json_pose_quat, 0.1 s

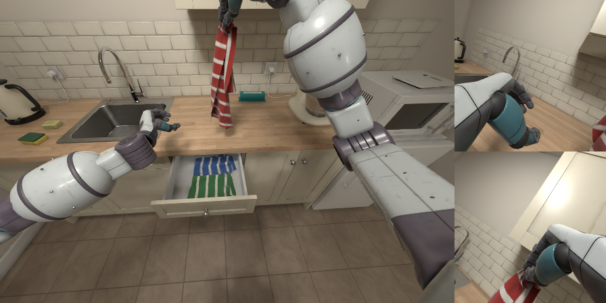R 837 -56 1409, 66 25 -71, 67 25 70, 0, tips 21 47 154, 30 64 155, 6 62 155. L 768 185 1080, 72 -50 -49, -67 -69 -28, 44, tips 21 -26 153, 30 -90 154, 6 -90 154. Base. Head -5 45. Camera 196 -7 1447, 70 -6 -71, -9 -100 0
{"right": {"position": [0.837, -0.056, 1.409], "rotation": [0.215, 0.529, 0.759, 0.312], "gripper": 0.000, "thumb": [0.021, 0.047, 0.154], "index": [0.030, 0.064, 0.155], "middle": [0.006, 0.062, 0.155]}, "left": {"position": [0.768, 0.185, 1.080], "rotation": [0.069, 0.771, -0.387, 0.501], "gripper": 0.044, "thumb": [0.021, -0.026, 0.153], "index": [0.030, -0.090, 0.154], "middle": [0.006, -0.090, 0.154]}, "base": [0.000, 0.000, 0.000], "head": [-0.086, 0.785]}

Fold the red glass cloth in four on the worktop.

{"right": {"position": [0.837, -0.057, 1.410], "thumb": [0.023, 0.066, 0.148], "index": [0.029, 0.053, 0.151], "middle": [0.006, 0.057, 0.153]}, "left": {"position": [0.758, 0.153, 1.076], "rotation": [0.080, 0.779, -0.320, 0.533], "thumb": [0.021, -0.025, 0.153], "middle": [0.006, -0.090, 0.155]}}
